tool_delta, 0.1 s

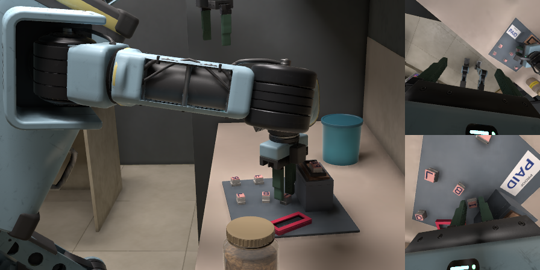R 158 477 1025, 1 100 0, 70 0 71, 28. L 26 175 1287, 0 100 0, 37 0 -93, 110. Base. Camera 509, -1 32 95, 100 4 0

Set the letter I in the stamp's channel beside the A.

R500500503500500499472 L500500500 B500500500
